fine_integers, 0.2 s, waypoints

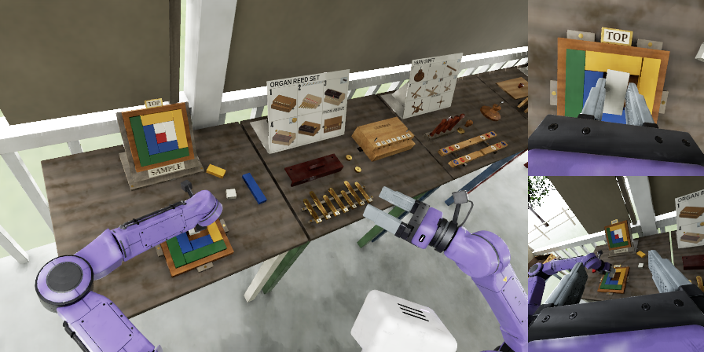R 413 -153 469, 63 73 -26, 69 -68 -24, 94. L 541 250 75, 32 14 -94, 38 -93 -1, 32. Base. Camera 47 239 1003, 59 -19 -78, -2 -97 22
41350,-15311,46934,-19925,-6167,-13560,9400,54055,25029,7491,-29645,-5782,-5259,3217,0,0,0

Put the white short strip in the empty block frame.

41308,-15248,46959,-19911,-6185,-13565,9400,54818,22184,5642,-29424,-6847,-5229,0,4,-1,-7
